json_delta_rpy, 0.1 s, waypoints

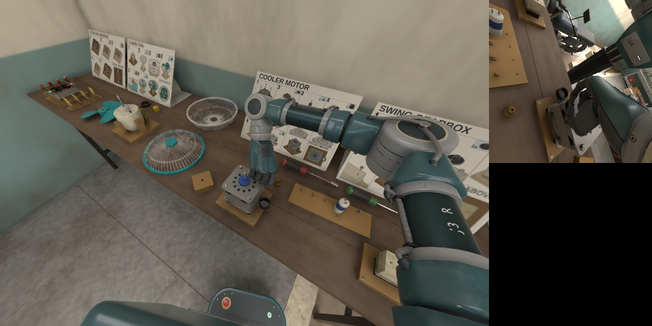R 449 24 114, -6 12 -99, -92 -40 1, 0, tips 16 36 105, 20 55 107, 7 44 66, -10 40 59, -21 39 53. Base. Camera 130 14 567, 63 13 -76, 20 -98 0

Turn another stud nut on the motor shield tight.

{"arm": {"position": {"x": -0.1, "y": 0.3, "z": 0.5}, "rotation": {"roll": 0.1, "pitch": 0.1, "yaw": -2.0}, "thumb": {"thumb_x": 2.4, "thumb_y": 11.5, "thumb_z": -6.5}, "index": {"index_x": 0.8, "index_y": -11.7, "index_z": -7.0}, "middle": {"middle_x": 0.0, "middle_y": 0.0, "middle_z": -2.2}, "ring": {"ring_x": 0.0, "ring_y": 1.1, "ring_z": -2.3}, "little": {"little_x": 0.0, "little_y": 1.0, "little_z": -1.4}}, "base": {"forward": 0.0, "left": 0.1, "turn_left": 0.0}}
